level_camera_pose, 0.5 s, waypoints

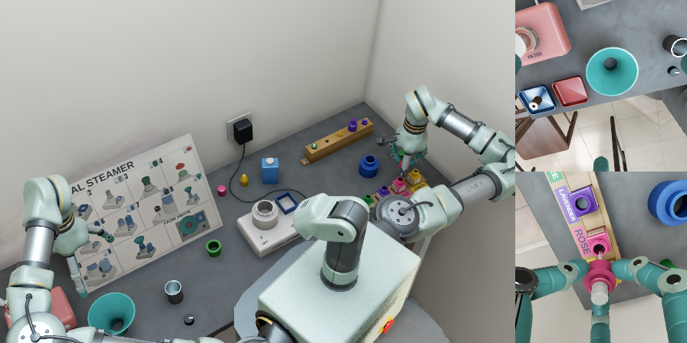R 396 1234 1043, 0 100 1, 30 -1 96, 24, tips 0 -21 146, 16 10 146, -18 10 146. L -420 1094 650, 0 100 0, 70 0 72, 142, tips 0 82 147, 71 -41 147, -71 -41 147. Base. Camera 1378, -1 77 64, 100 2 0
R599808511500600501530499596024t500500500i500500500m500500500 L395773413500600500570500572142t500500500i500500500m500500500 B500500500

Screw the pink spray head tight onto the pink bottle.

R599815511500600501530499595010t500507497i491495496m509495496 L395773412500600500570500572142
